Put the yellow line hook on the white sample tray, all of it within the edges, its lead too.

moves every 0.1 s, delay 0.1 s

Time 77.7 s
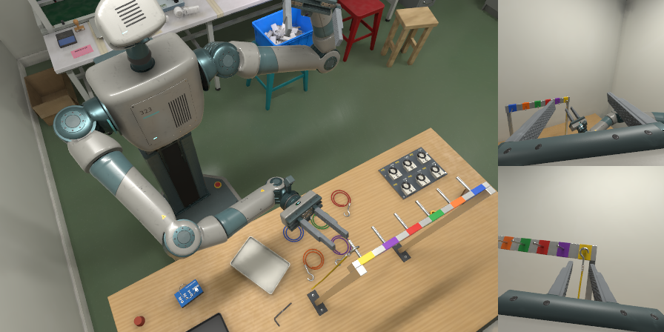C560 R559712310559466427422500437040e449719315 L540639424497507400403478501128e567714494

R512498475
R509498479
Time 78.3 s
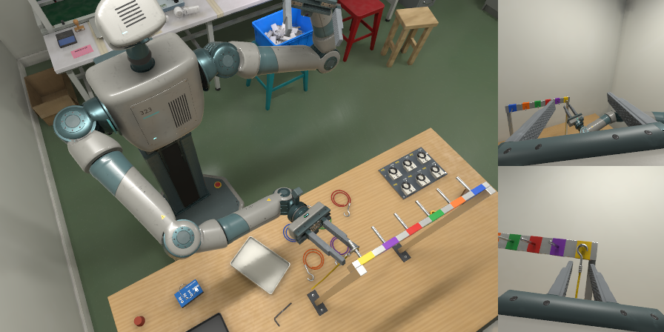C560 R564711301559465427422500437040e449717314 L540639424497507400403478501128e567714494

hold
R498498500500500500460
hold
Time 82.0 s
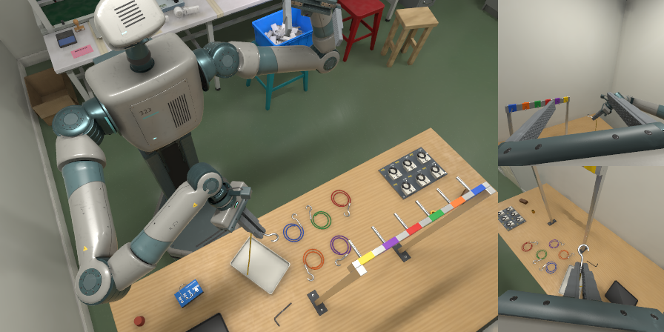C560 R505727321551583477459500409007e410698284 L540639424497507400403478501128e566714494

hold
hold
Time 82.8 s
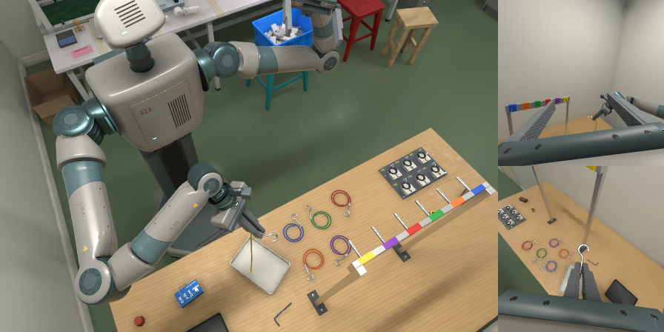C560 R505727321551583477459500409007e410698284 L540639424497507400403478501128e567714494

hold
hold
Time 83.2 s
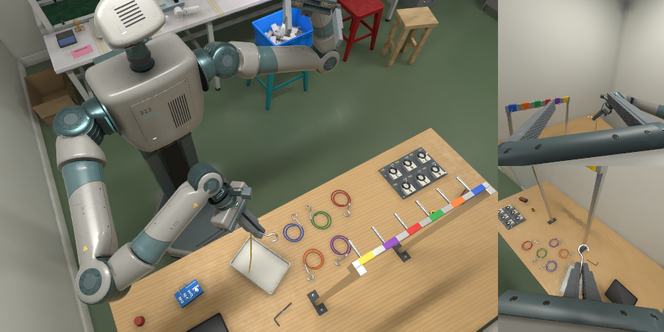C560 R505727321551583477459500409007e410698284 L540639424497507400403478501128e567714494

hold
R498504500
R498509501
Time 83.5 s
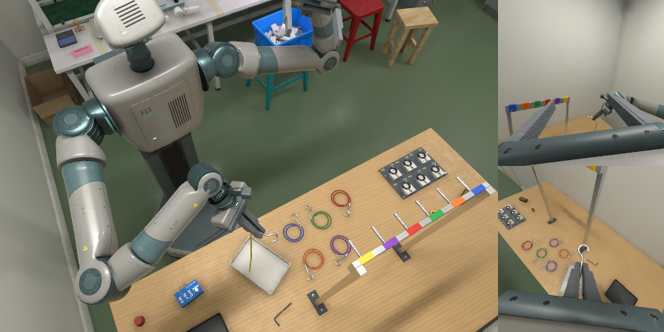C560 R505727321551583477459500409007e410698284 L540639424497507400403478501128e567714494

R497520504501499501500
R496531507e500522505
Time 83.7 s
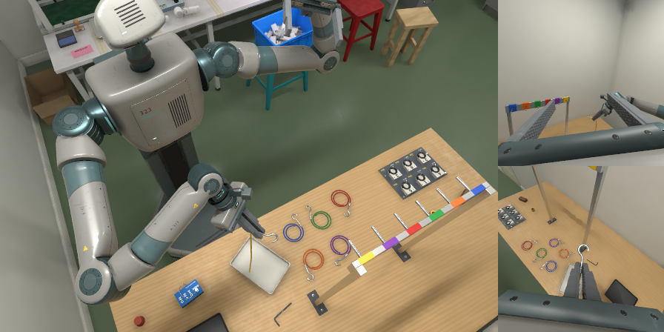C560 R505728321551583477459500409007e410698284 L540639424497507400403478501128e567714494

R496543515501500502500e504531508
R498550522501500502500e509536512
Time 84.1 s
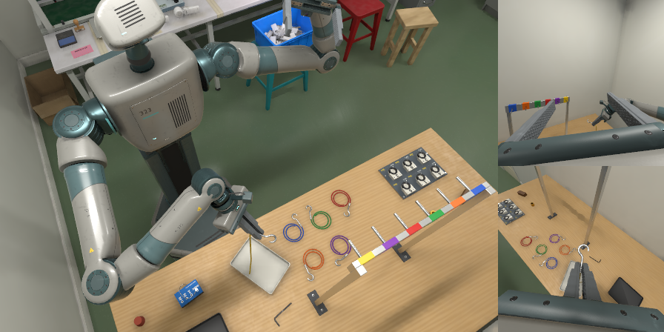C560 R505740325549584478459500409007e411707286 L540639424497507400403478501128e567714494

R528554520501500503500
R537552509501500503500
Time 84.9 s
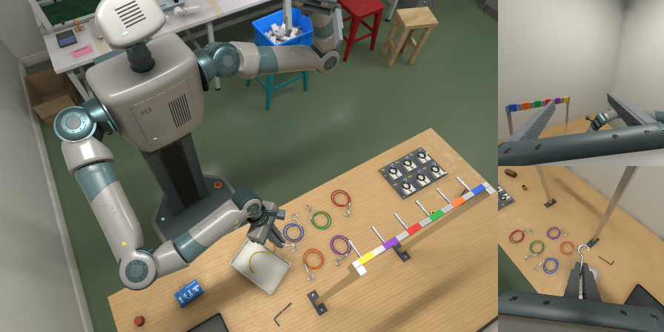C560 R526776324542589481459500409007e422723297 L540639424497507400403478501128e567714494

R486552464501500502500
R471553473501500502500
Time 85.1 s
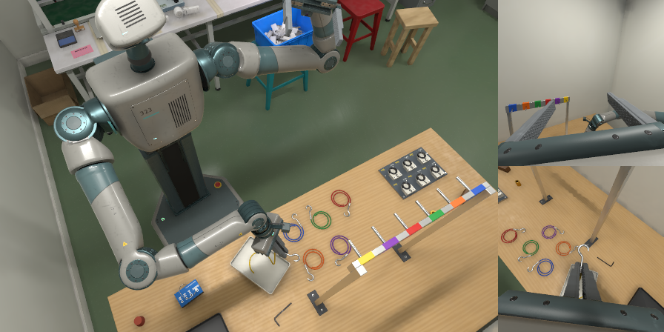C560 R527784318541589482459500409007e419727297 L540639424497507400403477501128e567714494

R460552486501500502500
R455550500501500502500
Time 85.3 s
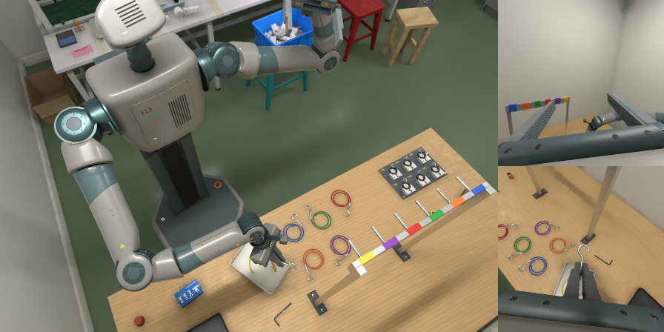C560 R524791314540590482459500409007e417728296 L540639424497507400403478501128e567714494

R455549515501500502500
R459548525501500503500
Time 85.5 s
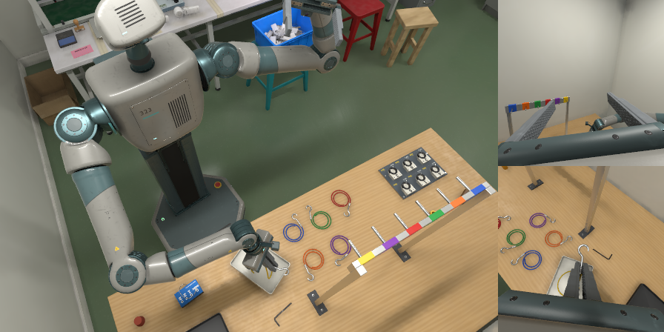C560 R517799313539590483459500409007e410733296 L540639424497507400403478501128e567714494

R467549534501500503500
R476551539501500503500
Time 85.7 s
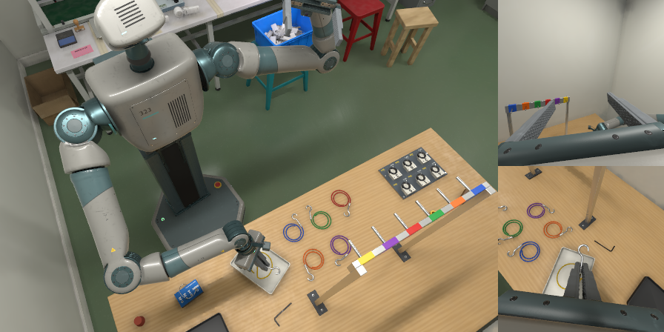C560 R510807316538591483460500409007e406737297 L540639424497507400403478501128e567714494

R488554537502500503500
R498556530502500504500
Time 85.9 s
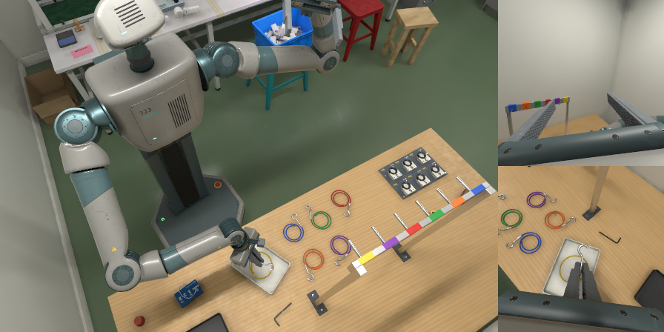C560 R506815322536592484459500409007e404742300 L540639424497507400403478501128e567714494

R507553516
R513548503501500503500
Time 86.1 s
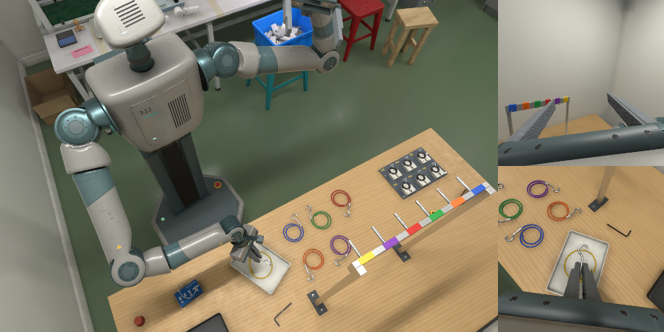C560 R505827328534593485459500409007e407749306 L540639424497507400403478501128e567714494

R515538494
R514529492501500501500
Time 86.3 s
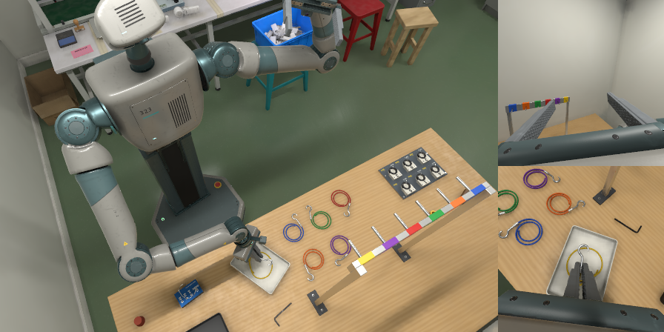C560 R507833329533593485459500409007e408750307 L540639424497507400403477501128e567714494

R511519493
R508512494
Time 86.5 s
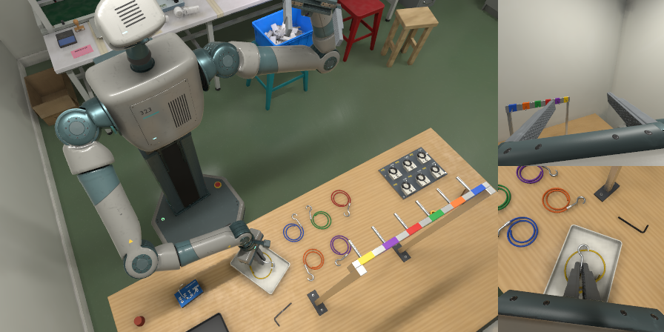C560 R510839328531594486459500409007e411751310 L540639424497507400403477501128e567714494

R505506496500500500500
hold
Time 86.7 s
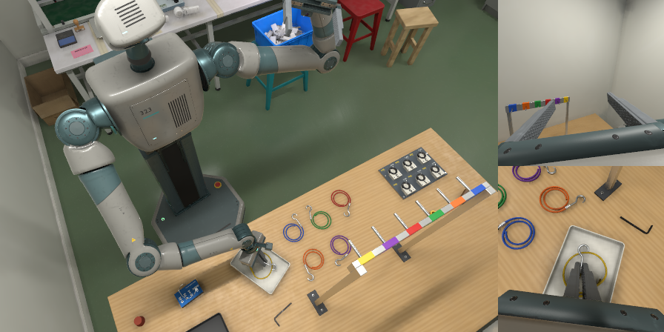C560 R512841326531594486459500409007e413752311 L540639424497507400403478501128e567714494

hold
hold
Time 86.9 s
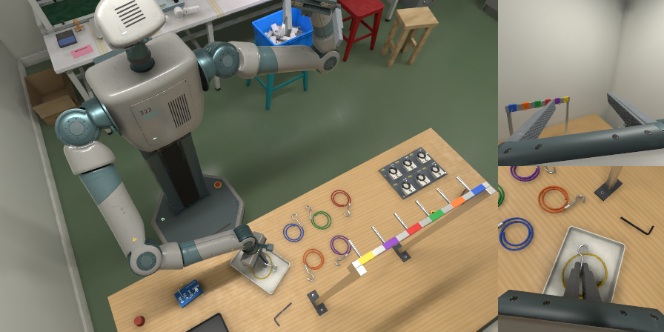C560 R512842326531594486459500409007e414752312 L540639424497507400403478501128e567714494

hold
R499498500500500500529
hold
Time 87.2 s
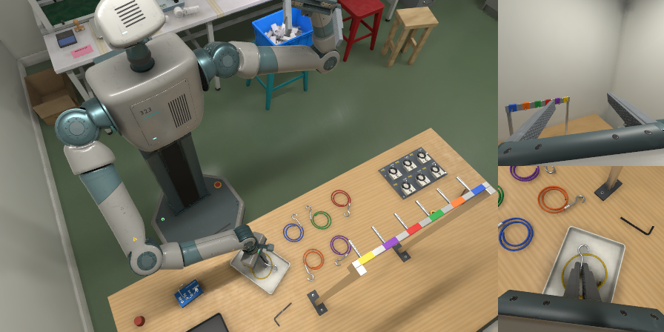C560 R512842326531594486459500409007e414752312 L540639424497507400403478501128e567714494

hold
hold
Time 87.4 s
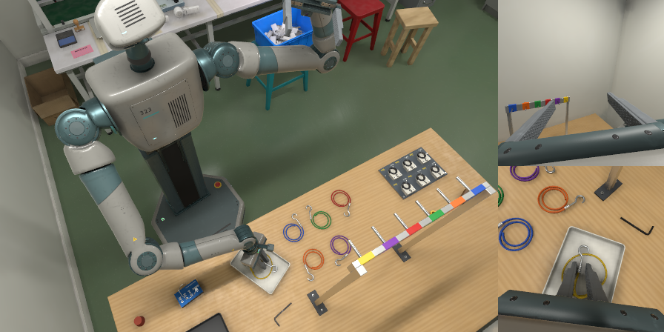C560 R512842326531594486459500409036e414752312 L540639424497507400403478501128e567714494

R498496501
R497491501
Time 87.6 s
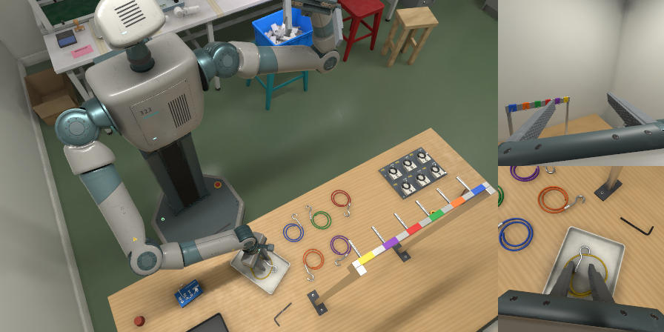C560 R512842326531594486459500409036e414751312 L540639424497507400403478501128e567714494

R496481502e495497494
R494468502
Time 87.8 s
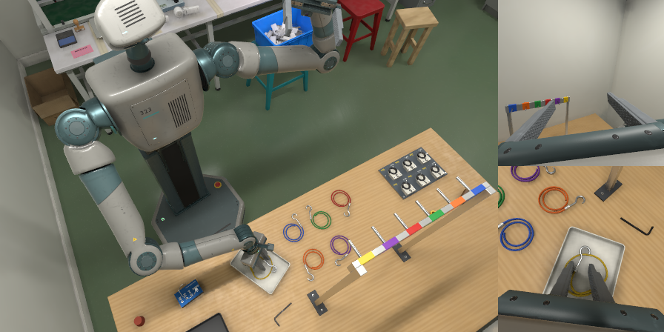C560 R512841326531594486459500409036e414751311 L540639424497507400403478501128e567714494

R492455504
R490445504
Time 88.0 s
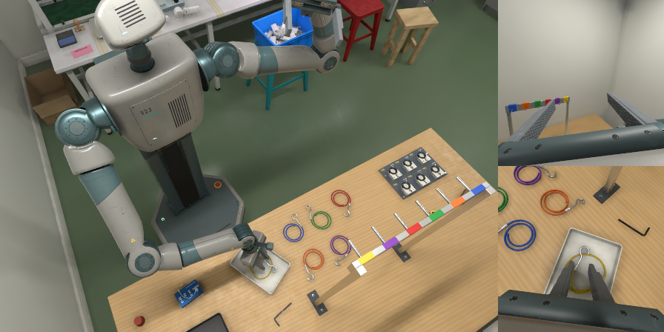C560 R511836326531594486459500409036e412749308 L540639424497507400403478501128e567714494

R489442504
R490443504
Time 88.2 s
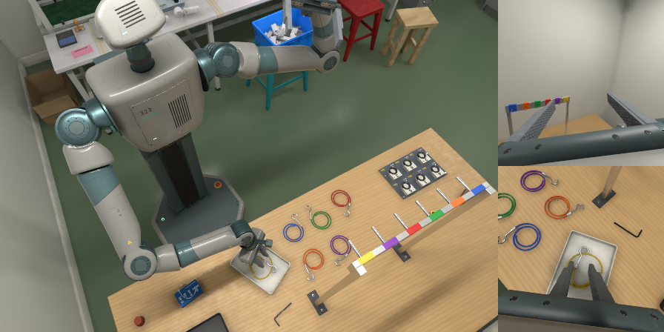C560 R510827327531594486459500409036e411746305 L540639424497507400403478501128e567714494

R491452504500500500500
R493464503
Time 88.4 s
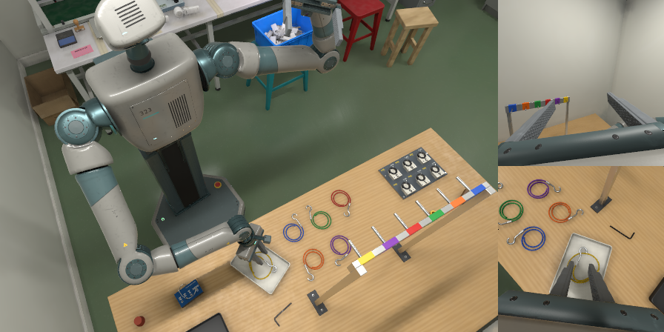C560 R508818328531594486459500409036e410742302 L540639424497507400403478501128e567714494

R495477502
R496488501
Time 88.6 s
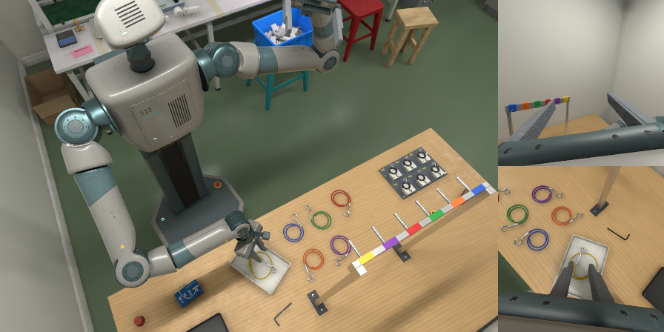C560 R508813328532594486459500409036e410741301 L540639424497507400403478501128e567714494

hold
hold
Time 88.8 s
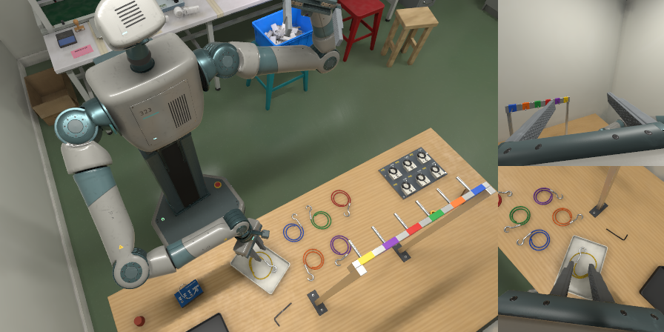C560 R507811328531594486459500409036e410740300 L540639424497507400403478501128e567714494

hold
hold
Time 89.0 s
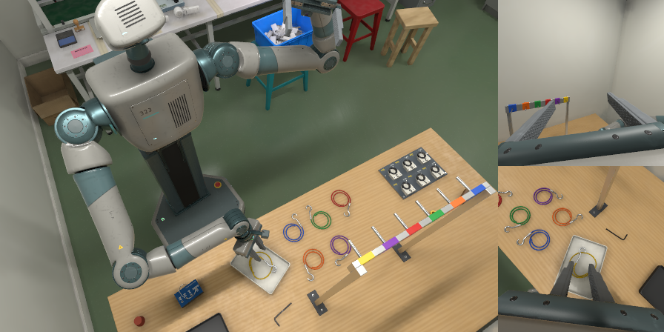C560 R507810328531594486459500409036e410740300 L540639424497507400403478501128e567714494

hold
hold
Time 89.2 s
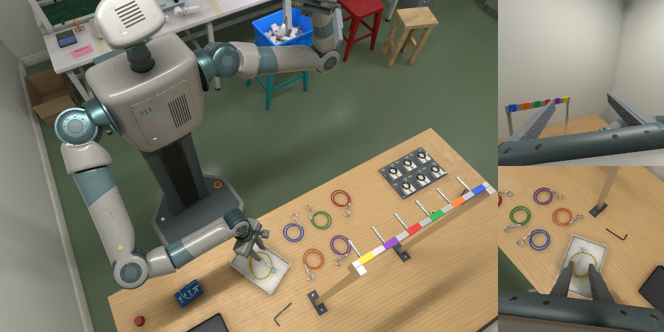C560 R507810328531594486459500409036e410740300 L540639424497507400403478501128e567714494

hold
hold
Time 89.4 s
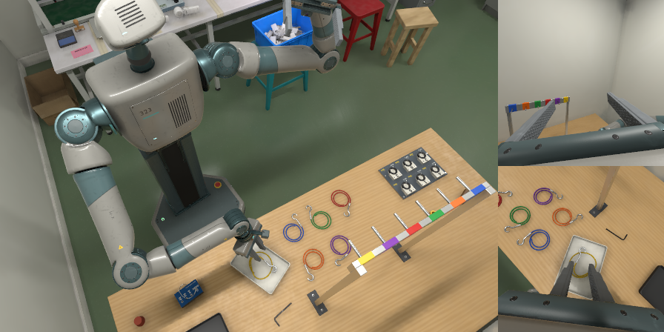C560 R507810328531594486459500409036e410740300 L540639424497507400403478501128e567714494

hold
hold
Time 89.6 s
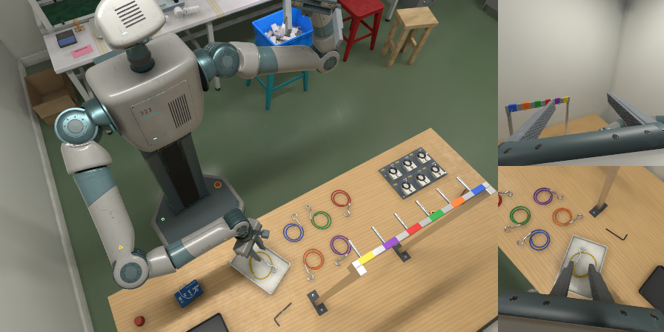C560 R507810328531594486459500409036e410740300 L540639424497507400403478501128e567714494

done
